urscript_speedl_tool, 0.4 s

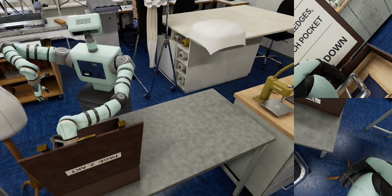R -644 694 952, 11 79 61, -14 62 -77, 34, tips 12 16 104, 18 63 105, 3 63 105. L -328 757 476, 1 100 -1, -38 1 92, 42, tips 13 -12 104, 18 -66 105, 3 -67 105. Base. Camera 935, -1 61 80, 100 2 0

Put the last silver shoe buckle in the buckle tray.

speedl(in_tool([-0.001, 0.000, 0.000, 0.00, 0.00, 0.00]), a=5) # right
rq_move(147) # right
set_thumb([0.000, 0.000, 0.000]) # right
set_index([0.000, 0.000, 0.000]) # right
set_middle([0.000, 0.000, 0.000]) # right
speedl(in_tool([0.027, -0.008, 0.044, -0.01, -0.01, -0.04]), a=5) # left
rq_move(170) # left
set_thumb([0.000, 0.000, 0.000]) # left
set_index([0.000, 0.000, 0.000]) # left
set_middle([0.000, 0.000, 0.000]) # left
set_base([0.000, 0.000, 0.000])
